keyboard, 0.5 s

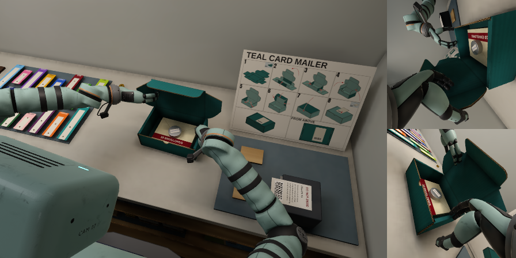R 11 700 487, -4 99 15, -24 -15 96, 54, tips 12 6 105, 18 73 105, 3 72 106. L -176 624 651, 39 50 77, -92 14 37, 59, tips 12 -2 104, 18 -73 106, 3 -73 105. Base. Camera 1617, -2 79 62, 100 2 0

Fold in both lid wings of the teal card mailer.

R> middle 0 1 0 L> d30 r3 s22 k3 q24 l9 x4
